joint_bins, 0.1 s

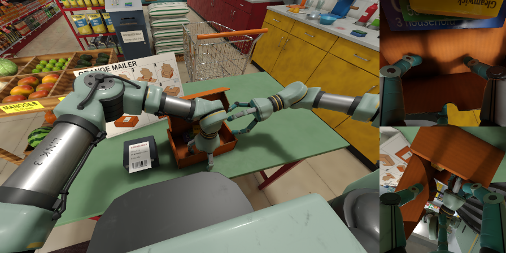R joints 86 79 -105 103 -40 64 -24, 415 -272 137, 10 91 -41, -99 11 0, 88, tips 0 -52 147, 46 26 147, -45 26 146. L joints 92 -13 -109 92 -111 84 17, 355 -154 17, -2 1 -100, 47 -88 -2, 92, tips 0 54 146, 48 -26 146, -47 -27 147. Torso joints 318. Base. Camera 96 -23 548, 62 -16 -77, -25 -97 0

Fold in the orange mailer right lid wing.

128 128 128 129 128 127 129 156 128 128 127 128 128 128 128 128 128 128 128 128 128 128 128 128 181 128 128 128 128 128 128 128 128 128 128 128 128 128
